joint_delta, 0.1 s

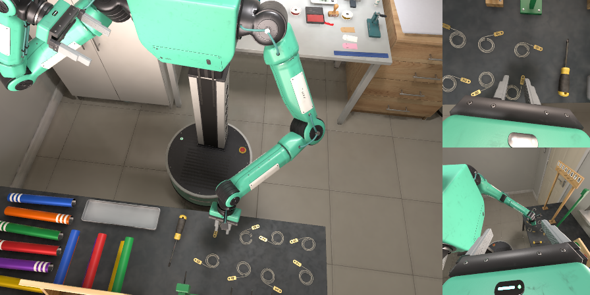R joints 58 46 -3 136 -57 89 -5, 336 -170 762, 5 85 -53, 99 2 13, 110. L joints 23 33 -51 92 -158 66 42, 583 214 121, 40 -2 -92, -7 -100 -1, 33. Torso joints 884. Camera 852 269 1343, -45 -10 -89, -21 98 0

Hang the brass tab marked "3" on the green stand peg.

L496463484427482450489500
